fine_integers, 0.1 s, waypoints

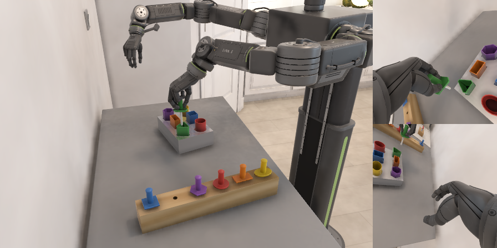R 542 -453 239, 0 0 -100, 70 72 0, 48, tips 13 9 105, 20 70 106, 5 70 105, -8 34 55, -18 33 50. L 525 -65 194, 0 0 -100, -94 34 0, 10, tips 13 -28 104, 20 -51 105, 5 -50 105, -8 -35 48, -18 -34 43. Base. Camera 900 760 610, -38 -79 -47, -89 45 -4
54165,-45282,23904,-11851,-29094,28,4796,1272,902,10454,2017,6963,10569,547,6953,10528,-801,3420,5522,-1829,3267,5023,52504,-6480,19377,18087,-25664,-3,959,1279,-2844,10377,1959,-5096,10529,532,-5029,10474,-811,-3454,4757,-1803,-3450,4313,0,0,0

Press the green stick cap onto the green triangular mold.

54139,-45269,23871,-11658,-29131,6,4829,1281,937,10452,2015,6979,10569,543,6929,10528,-802,3427,5383,-1817,3269,5031,50694,-9813,17907,18670,-25218,-19,0,1373,-3761,10073,1875,-4563,10310,510,-4487,10295,-794,-3437,4764,-1776,-3454,4307,38,-71,6
